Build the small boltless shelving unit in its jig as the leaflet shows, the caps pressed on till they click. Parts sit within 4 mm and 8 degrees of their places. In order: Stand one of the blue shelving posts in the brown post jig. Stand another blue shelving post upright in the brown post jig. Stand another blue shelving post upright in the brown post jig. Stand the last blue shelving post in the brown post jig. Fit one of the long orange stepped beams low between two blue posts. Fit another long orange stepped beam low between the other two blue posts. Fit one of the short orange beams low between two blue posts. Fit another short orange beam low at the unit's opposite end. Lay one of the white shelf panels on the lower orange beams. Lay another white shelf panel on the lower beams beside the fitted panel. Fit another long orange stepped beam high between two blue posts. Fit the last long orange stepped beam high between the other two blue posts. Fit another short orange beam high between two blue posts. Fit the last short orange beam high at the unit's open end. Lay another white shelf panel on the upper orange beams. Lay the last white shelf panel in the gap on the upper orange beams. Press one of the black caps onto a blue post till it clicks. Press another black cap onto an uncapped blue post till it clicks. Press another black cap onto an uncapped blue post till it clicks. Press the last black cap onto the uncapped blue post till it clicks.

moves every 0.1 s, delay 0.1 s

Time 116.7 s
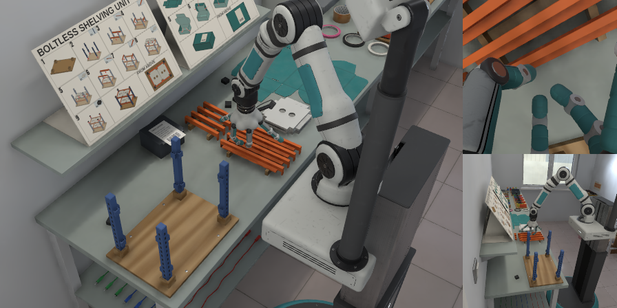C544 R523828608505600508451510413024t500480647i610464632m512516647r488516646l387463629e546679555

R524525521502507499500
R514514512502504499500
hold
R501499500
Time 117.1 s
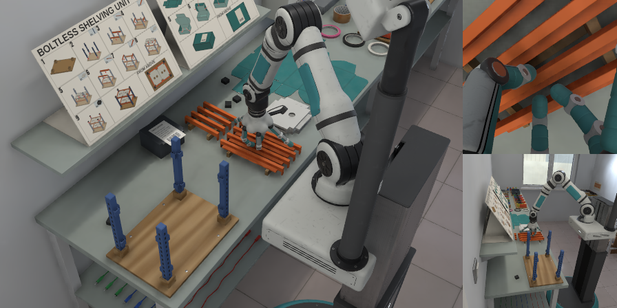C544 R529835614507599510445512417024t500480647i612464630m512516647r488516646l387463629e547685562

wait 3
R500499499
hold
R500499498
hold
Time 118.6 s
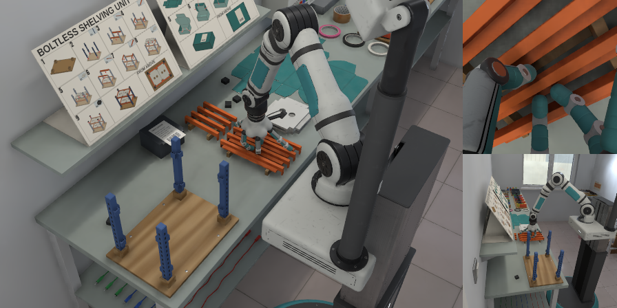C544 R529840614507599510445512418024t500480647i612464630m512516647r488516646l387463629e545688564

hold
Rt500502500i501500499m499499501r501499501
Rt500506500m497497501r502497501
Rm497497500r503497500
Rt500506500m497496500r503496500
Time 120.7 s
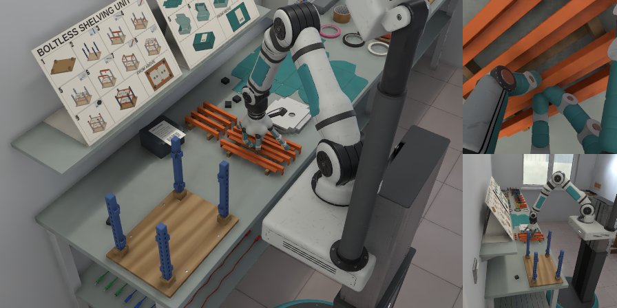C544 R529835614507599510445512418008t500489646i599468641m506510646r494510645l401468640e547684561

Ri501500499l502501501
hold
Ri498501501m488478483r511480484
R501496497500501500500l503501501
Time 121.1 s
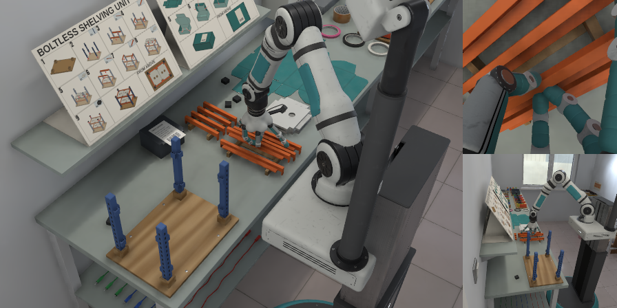C544 R529834614507599510445512418008t500489646i599468641m506510646r494510645l403469642e547684561

R500486487500505500500i496501502l504501502
R498474475500509499500i497501502l504501502
R494464463500514499500i497501502l505501502
R491459455500518500500
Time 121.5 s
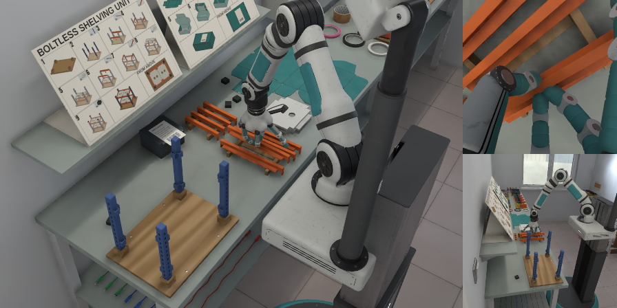C544 R528826607509599509437513423008t500489646i594469643m506510646r494510645l407470643e548675552

R489458450501520500500
R489459449501521500500t500527480i500500499m489478483r511479484l502501501
R489459449501521501500
R489459450501521501500
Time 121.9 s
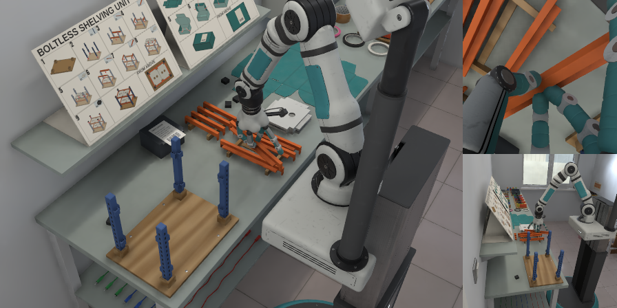C544 R524809586511599509417514446008t500489646i592470644m506510646r494510645l411471645e552661531

R489460449501521501500i497501501
R488460449502521501500
R488460449502521501500
R489461449501522501500
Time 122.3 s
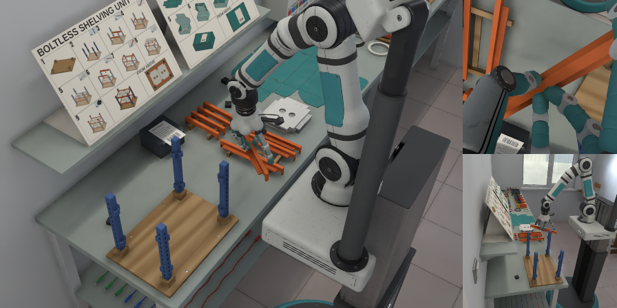C544 R519794567512599509406514470008t500489646i591471644m506510646r494510645l411471645e560655515

R489464447501522500500
R488468445501521500500
R486476443501522500500
R483486441501522500500
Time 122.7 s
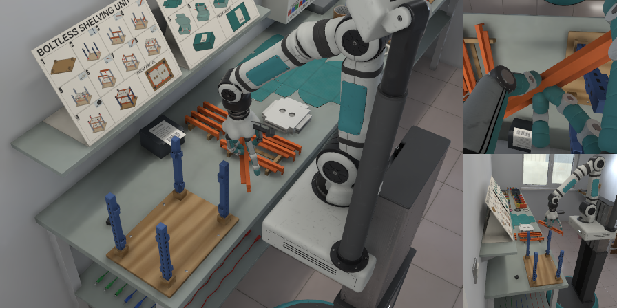C544 R514777541514599509401514505007t500488646i590471645m506510645r494510645l411471645e577652499

R481502441501522500500m490477483r509479485
R480518444501521501500
R478533452499518503500
R478543459497516504500
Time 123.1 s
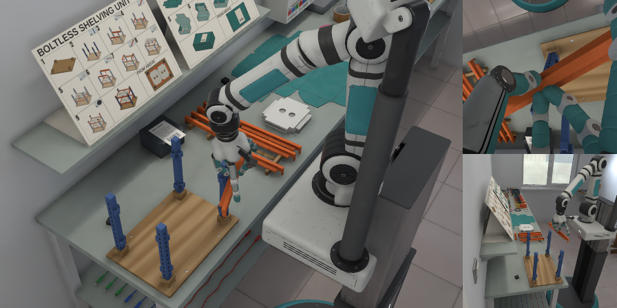C544 R507779520516598507407513533007t500488646i590471645m506510645r494510645l411471645e574652500

R477549468496514505500
R475553475495512505500
R472554483494510505500
R470553490495508504500m491477483r508479485
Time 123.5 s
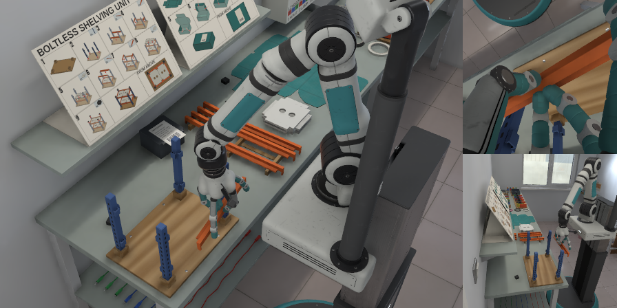C544 R497799505512599501415510551007t500488646i590471645m506510645r494510645l411471645e551656501

R472543500496505503500
R478531506
R488516507499500502500
R497505503
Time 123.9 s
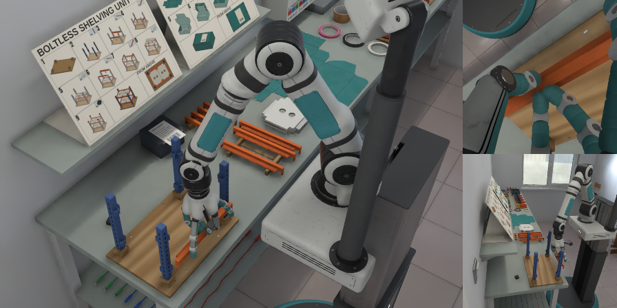C544 R485819503508599494419510558007t500488646i590471645m506510645r494510645l411471645e527667503

hold
hold
Rm492476483r507479485
R499499502
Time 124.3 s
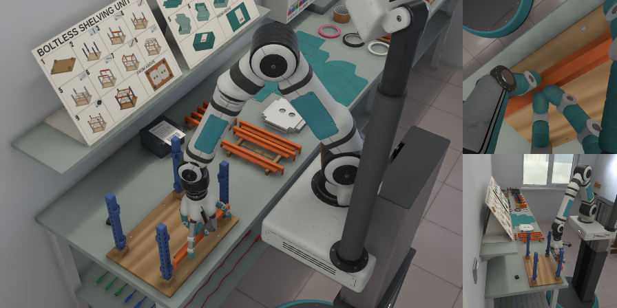C544 R484819503507600494419509557007t500488646i590471645m506510645r494510645l411471645e527667503

R497499503501499500500
R497498504501498500500
R497498503500497501500
R498499503500497501500
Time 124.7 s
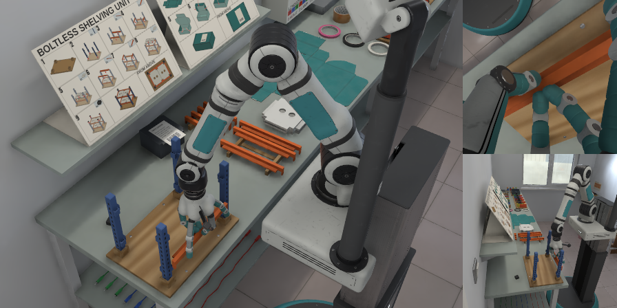C544 R483819505507600495417509556007t500488646i590471645m506510645r494510645l411471645e527667504

R499499504500497500500m493476483r506479486
R499499505
R498499505500501500500
R497499504500503500500
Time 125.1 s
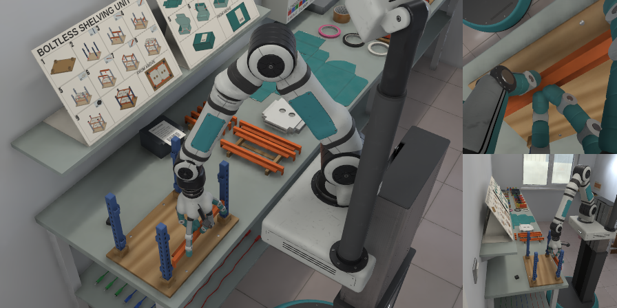C544 R482819506507600495416509553007t500488646i590471645m506509645r494510645l411471645e526668505

R497499503500504500500
R498499502500503500500
R499500501500502500500
R500502501
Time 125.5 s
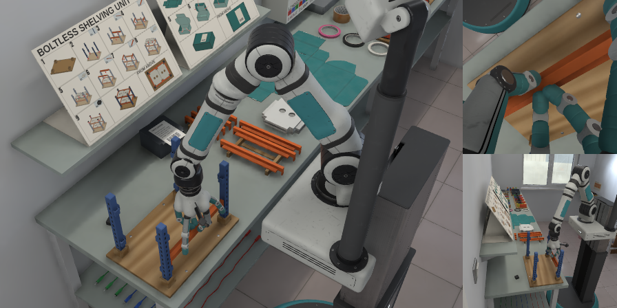C544 R480819507507600495418509557007t500488646i590471645m506509645r494510645l411471645e525668505

R501504501m494476483r505479486
R501505500
R501505500
R501504500
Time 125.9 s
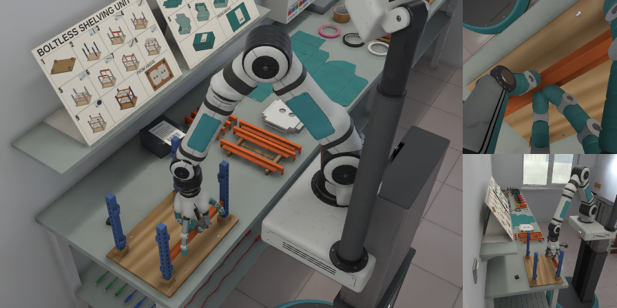C544 R480822508507600495419509558007t500488646i590471645m506509645r494510645l411471645e523670505

R501504500
R502504500t500528479m494476484r504479487
R502505500
R502505500
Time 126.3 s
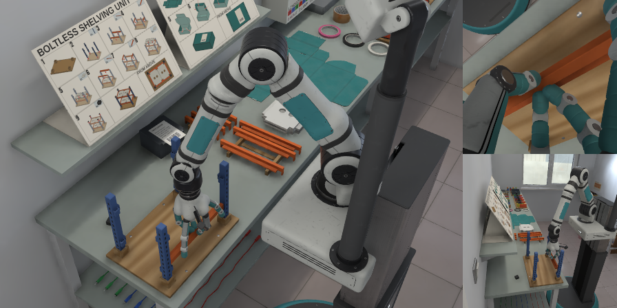C544 R480824507507600495419509558007t500488646i590471645m506509645r494510645l411471645e521671506

R501504500
R501502500
hold
R501499500
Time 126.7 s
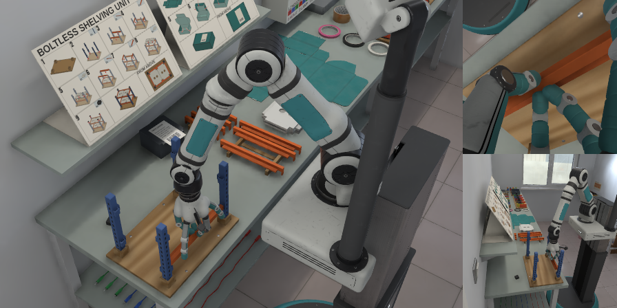C544 R480825507507600495419509558007t500488646i590471645m506509645r494509645l411471645e520672506

hold
hold
Rm495476484r503479487
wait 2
Rt500521486m496483489r503485491
Rt500506497m499495498r501495498
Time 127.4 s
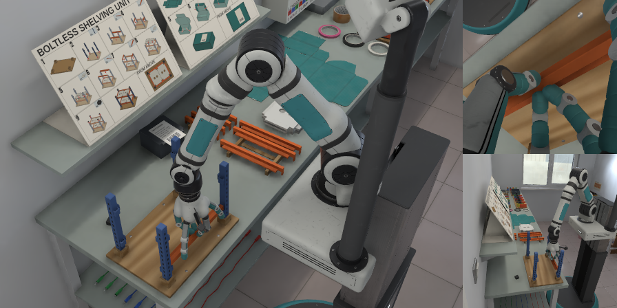C544 R479825507507600495419509558007t500488646i590471645m506509645r494509645l411471645e521672506

Rt500499500m500501500r500501500
hold
Rt500500499m501501499r499501499
Rt500500499m501500499r499500499
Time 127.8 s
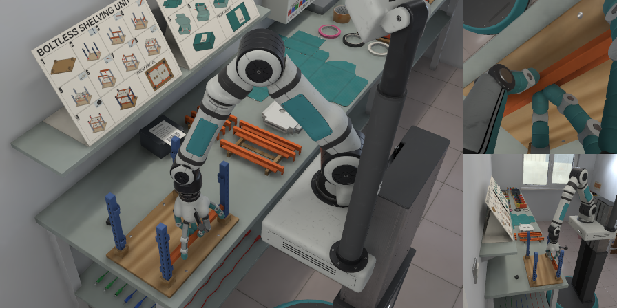C544 R479825507507600495419509558012t500485647i590471645m507511645r493511645l411471645e521672506

Rt500498499m502502500r498502500
Rt500494500i509497495m504504501r497504501l491497495
Rt500494499i516495491m504505501r496505501l487496492
Rt500497500i516495490r497503501l487496492
R502499501i514495490l488496492
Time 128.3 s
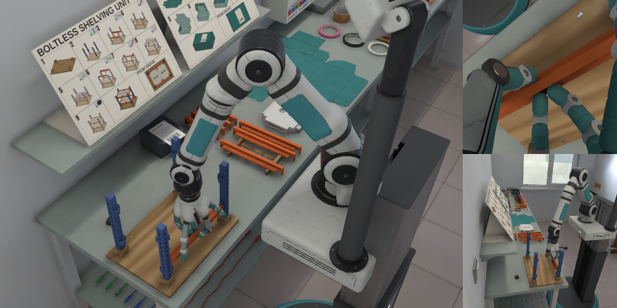C544 R479825507507600495419509558022t500480646i600467639m511515646r489515646l403469640e520672506

R502497501i509497493l487496491
R502494500i506498495
R501490500i503499497l494498495
R504484501500501500500
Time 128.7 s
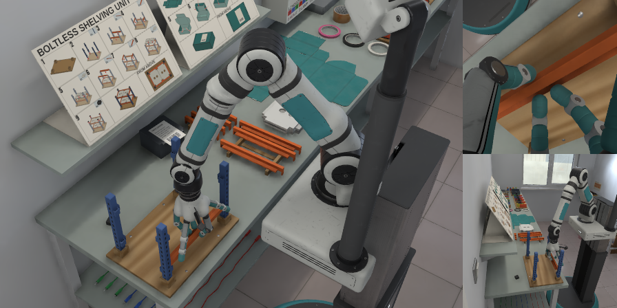C544 R480824507507600495419509558024t500480646i611464631m512516646r488516646l389464631e522670506

R513472504502506500500i502499498
R522459506503511500500i504499496l497499497
R529449508504514499500i504499497
R531445510504516499500
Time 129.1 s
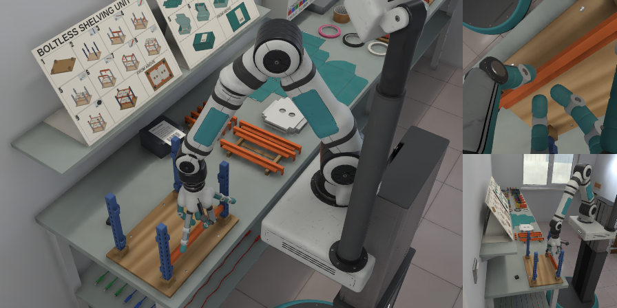C544 R486810509507600497425507566024t500480646i612464630m512516646r488516646l389464631e540660504

R531444512504517499500i501500499l498499498
R530446514504516498500
R529451520503516498500
R527458528502516499500
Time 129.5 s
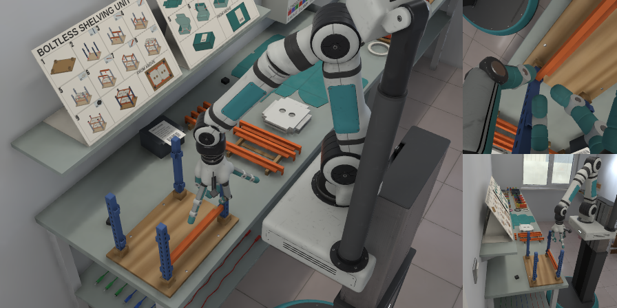C544 R498787515508600501443503582024t500480646i613463629m512516646r488516646l387463629e568653501

R524469537502515499500
R521480544502515500500
R519495548501515501500
R518507549501514501500
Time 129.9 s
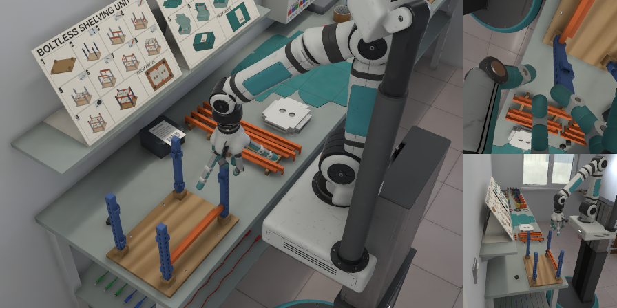C544 R508775531507600501464501593024t500480646i613463629m512516646r488516646l387463629e578652498

R517518549502514501500
R517525550502515501500
R518530552502515502500
R518533554502515502500
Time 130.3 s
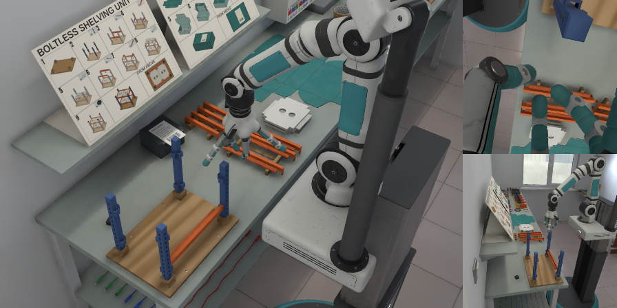C544 R515784551505600501485500599024t500480646i613463629m512516646r488516646l387463629e569653505

R517535554501516502500
R517537554501516502500
R517538554501516501500
R517539553501516501500
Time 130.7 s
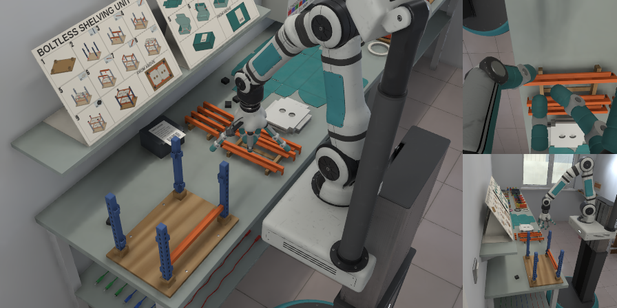C544 R521797571503600501505499600024t500480646i613463629m512516646r488516646l387463629e560656519

R517539553501515501500
R517539553501515501500
R517539553501516501500
R516540553501516501500
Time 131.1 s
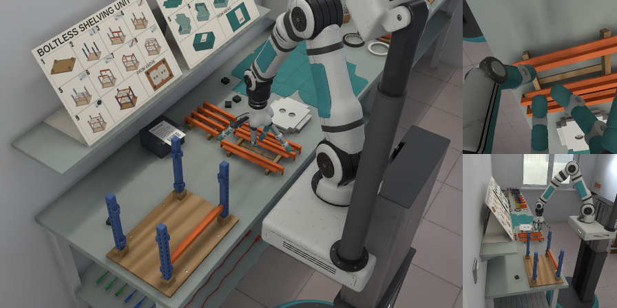C544 R528815596501600500531500595024t500480646i613463629m512516646r488516646l387463629e553670547

R516540552501515501500
R515538549501514501500
R513531540501512501500
R509523529501509500500
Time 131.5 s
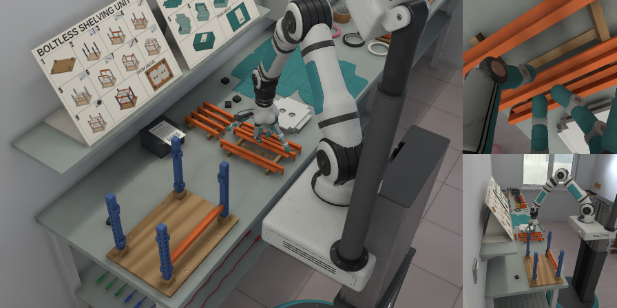C544 R534831618500600500550500586024t500480646i613463629m512516646r488516646l387463629e553685565

R505513515
hold
hold
R501499499500500500500
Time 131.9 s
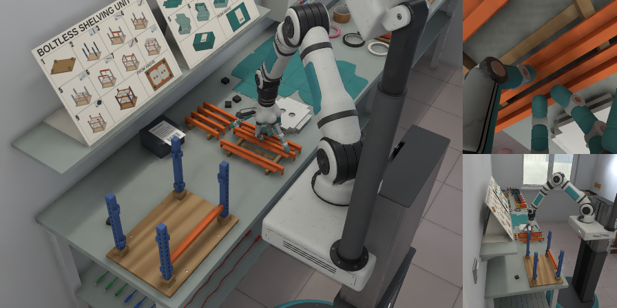C544 R536835624500600500555500583024t500480646i613463629m512516646r488516646l387463629e554689568

hold
R500501499
R500506499
R499510499500500501500
